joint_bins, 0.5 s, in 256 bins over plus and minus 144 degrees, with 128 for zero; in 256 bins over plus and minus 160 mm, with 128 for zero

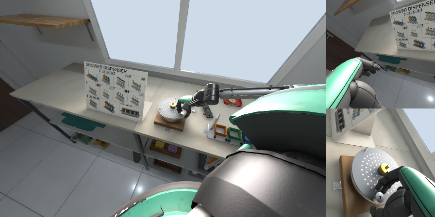R joints 73 102 -97 135 44 -43 53, 352 -348 109, -1 0 -100, 100 -1 -1, 33, tips 16 23 125, 23 71 126, 6 71 125, -10 40 64, -22 40 57. L joints 89 66 -53 132 79 -100 60, 380 196 391, 0 0 -100, -100 0 0, 96, tips 15 12 123, 21 -106 124, 4 -106 125, -13 -107 122, -28 -104 102. Torso joints 357. Base. Head -32 45. Camera 82 -43 555, 58 -37 -72, -53 -85 2

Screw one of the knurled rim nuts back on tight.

124 127 134 117 174 132 61 86 127 129 128 128 128 128 128 128 128 128 128 128 129 127 129 128 128 128 128 128 128 128 255 128 128 128 128 128 128 128 128 128 128 128 128 128 128 128 128 128 128 128 128 128
